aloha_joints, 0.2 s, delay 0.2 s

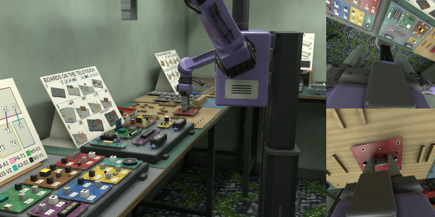R joints 78 116 78 115 -72 -80 34, 276 -554 841, 0 0 -100, -21 -98 0, 39. L joints 153 41 66 92 10 -139 102, 407 196 1287, 0 0 -100, 0 -100 0, 94. Torso joints 748. Base. Camera 133 1513 1275, 12 -97 -21, -99 -13 1
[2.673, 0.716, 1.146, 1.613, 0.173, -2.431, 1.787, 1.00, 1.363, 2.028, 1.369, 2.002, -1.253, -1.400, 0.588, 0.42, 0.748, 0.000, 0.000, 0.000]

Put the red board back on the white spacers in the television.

[2.674, 0.719, 1.145, 1.615, 0.173, -2.432, 1.787, 1.00, 1.366, 2.074, 1.467, 2.043, -1.171, -1.517, 0.623, 0.00, 0.748, 0.000, 0.000, 0.000]
